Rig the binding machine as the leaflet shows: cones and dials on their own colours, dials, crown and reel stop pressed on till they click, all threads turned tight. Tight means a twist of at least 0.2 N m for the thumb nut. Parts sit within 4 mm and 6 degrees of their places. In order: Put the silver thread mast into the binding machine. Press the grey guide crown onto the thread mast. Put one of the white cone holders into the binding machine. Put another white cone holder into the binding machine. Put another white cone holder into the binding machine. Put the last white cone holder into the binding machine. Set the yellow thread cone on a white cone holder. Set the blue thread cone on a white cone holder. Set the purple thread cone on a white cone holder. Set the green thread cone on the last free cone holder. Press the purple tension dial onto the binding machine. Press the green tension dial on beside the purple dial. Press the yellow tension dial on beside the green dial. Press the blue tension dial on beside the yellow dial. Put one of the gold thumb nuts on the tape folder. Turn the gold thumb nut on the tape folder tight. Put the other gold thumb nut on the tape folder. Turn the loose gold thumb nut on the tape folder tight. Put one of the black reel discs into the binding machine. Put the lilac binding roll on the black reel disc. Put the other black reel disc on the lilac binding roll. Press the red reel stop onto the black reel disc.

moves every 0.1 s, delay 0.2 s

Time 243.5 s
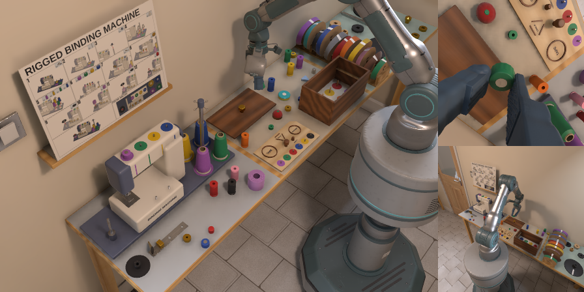C547 R535791588506596474492475404025e596668566

B489537500
B492525501
hold
hold
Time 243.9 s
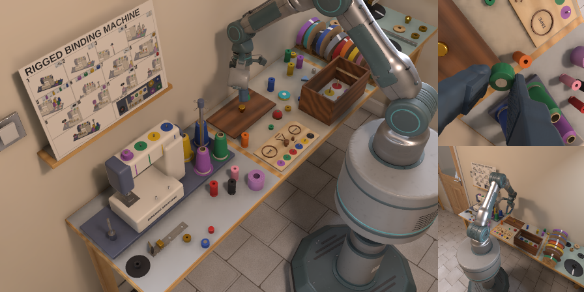C547 R523791574506596474492475404025e582669551

hold
hold
hold
hold
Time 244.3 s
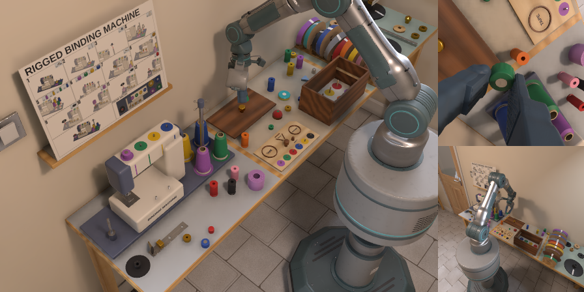C547 R522791573506596474492474404025e580669548

hold
hold
R499496495501500503500
R496491489503500506500
R490484479507499510500
